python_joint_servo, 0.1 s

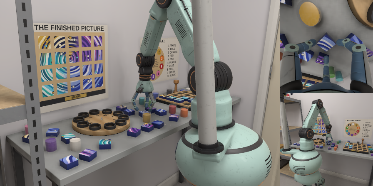R joints 26 23 120 7 30 -18, 353 -185 895, -1 1 -100, 97 -25 -1, 62, tips 0 -39 146, 33 20 146, -34 19 146. Torso joints 279. Base. Camera -272 890 1297, 50 -83 -25, -85 -52 2
arm.servo_j([0.461, 0.409, 2.102, 0.117, 0.527, -0.310])
arm.gripper.move(0.062)
arm.move_thumb(0.000, -0.039, 0.146)
arm.move_index(0.033, 0.020, 0.146)
arm.move_middle(-0.034, 0.019, 0.146)
torso.move(0.279)
base.move(0.000, 0.000, 0.000)

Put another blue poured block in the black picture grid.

arm.servo_j([0.460, 0.444, 2.107, 0.127, 0.485, -0.320])
arm.gripper.move(0.050)
arm.move_thumb(0.000, -0.031, 0.146)
arm.move_index(0.026, 0.015, 0.146)
arm.move_middle(-0.026, 0.016, 0.146)
